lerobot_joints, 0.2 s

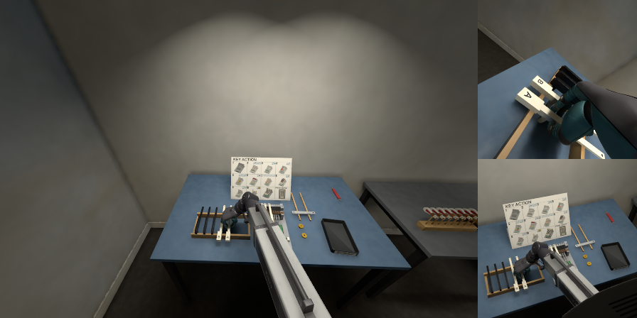R joints -13 78 96 38 -73 -86, 582 243 55, -1 0 -100, 1 100 0, 14, tips 15 33 122, 24 62 123, 7 63 123, -8 30 73, -16 30 64. Torso joints 693. Base. Camera 43 174 872, 83 2 -56, 3 -100 0
{"j1.pos": -13.4, "j2.pos": 78.1, "j3.pos": 95.9, "j4.pos": 38.1, "j5.pos": -72.7, "j6.pos": -86.1, "grip.pos": 15, "thumb_x.pos": 14.6, "thumb_y.pos": 33.0, "thumb_z.pos": 122.0, "index_x.pos": 24.1, "index_y.pos": 61.6, "index_z.pos": 122.6, "middle_x.pos": 6.8, "middle_y.pos": 62.7, "middle_z.pos": 123.1, "ring_x.pos": -7.6, "ring_y.pos": 29.7, "ring_z.pos": 73.1, "little_x.pos": -16.3, "little_y.pos": 29.7, "little_z.pos": 63.6, "t1.pos": 693.1, "forward.pos": 0.0, "left.pos": 0.0, "turn_left.pos": 0.0}

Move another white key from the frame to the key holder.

{"j1.pos": -13.4, "j2.pos": 78.2, "j3.pos": 95.8, "j4.pos": 38.1, "j5.pos": -72.7, "j6.pos": -86.0, "grip.pos": 19, "thumb_x.pos": 14.7, "thumb_y.pos": 32.2, "thumb_z.pos": 122.0, "index_x.pos": 24.1, "index_y.pos": 63.6, "index_z.pos": 122.6, "middle_x.pos": 6.8, "middle_y.pos": 64.1, "middle_z.pos": 123.1, "ring_x.pos": -8.6, "ring_y.pos": 30.2, "ring_z.pos": 75.1, "little_x.pos": -16.8, "little_y.pos": 30.7, "little_z.pos": 66.6, "t1.pos": 693.1, "forward.pos": 0.1, "left.pos": -0.1, "turn_left.pos": 0.0}
